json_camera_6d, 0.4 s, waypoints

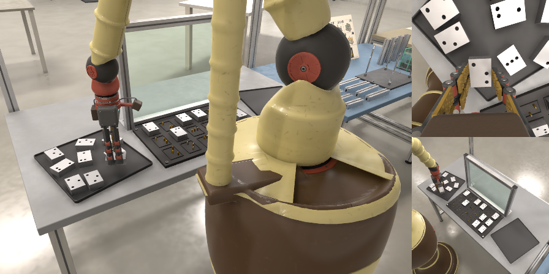R -279 50 982, -3 84 54, -17 -54 83, 41. Base. Camera 648, 4 -84 -54
{"arm": {"position": [-0.279, 0.050, 0.982], "rotation": [-0.985, 0.065, -0.157, -0.167, -0.537, 0.827], "gripper": 0.041}, "base": [0.000, 0.000, 0.000]}

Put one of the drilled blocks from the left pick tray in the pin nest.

{"arm": {"position": [-0.238, 0.008, 1.020], "rotation": [-0.968, -0.155, 0.198, 0.250, -0.508, 0.824], "gripper": 0.031}, "base": [0.000, -0.001, 0.000]}
